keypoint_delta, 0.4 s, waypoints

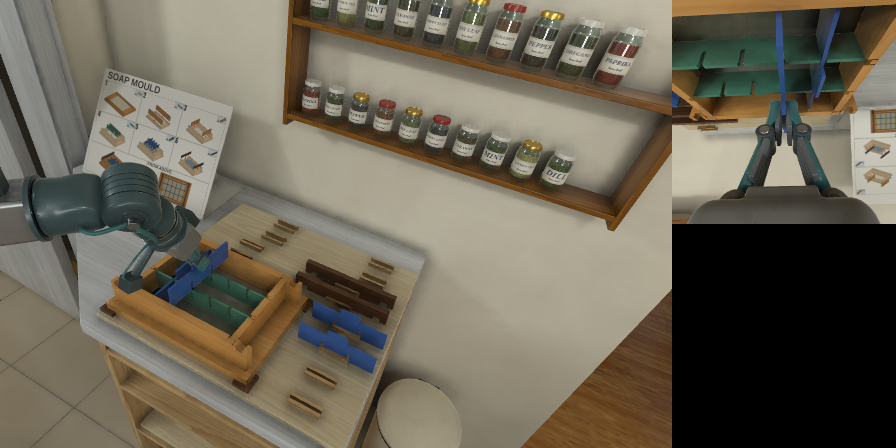R -188 510 523, 19 88 43, -91 -1 42, 3. Camera 639, 8 60 80, 99 -13 0

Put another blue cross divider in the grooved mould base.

R500539500496501502505501498
